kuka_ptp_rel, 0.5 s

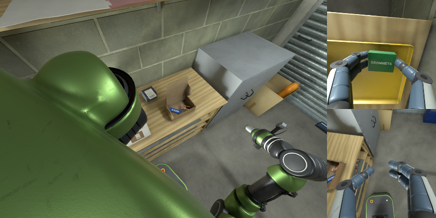R joints -6 8 139 37 -101 104, 529 -118 405, 64 0 -77, 0 -100 0, 32, tips 0 -25 145, 12 24 146, -12 24 147. L joints 100 38 36 23 -36 137, -20 871 49, -9 5 -99, 29 96 2, 54, tips 0 36 145, 12 -35 146, -12 -35 146. Torso joints 753. Base. Head 46 57. Camera 80 52 925, 38 39 -84, 72 -70 0

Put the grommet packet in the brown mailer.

R: PTP_REL {A1 0.18, A2 0.01, A3 -0.07, A4 0.16, A5 0.01, A6 -0.08}
R: GRIP(32.2)
L: PTP_REL {A1 -3.76, A2 -6.83, A3 17.80, A4 -6.23, A5 -13.69, A6 1.59}
L: GRIP(39.4)
